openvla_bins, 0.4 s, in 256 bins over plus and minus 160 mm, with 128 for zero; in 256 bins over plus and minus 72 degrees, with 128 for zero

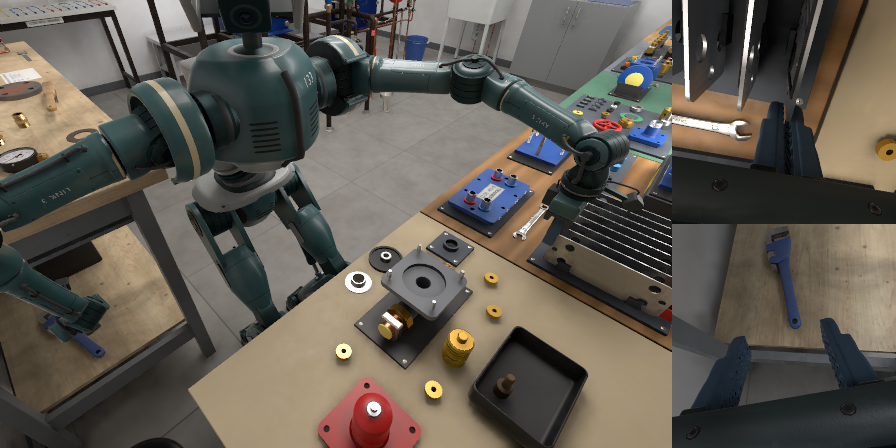R -662 245 877, -63 26 73, 51 -57 64, 60. L 458 29 730, 0 74 67, -72 47 -51, 3. Base. Camera 1354, 1 -74 -67

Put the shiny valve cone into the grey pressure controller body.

128 128 128 128 128 128 138 128 126 125 128 128 128 0 128 128 128
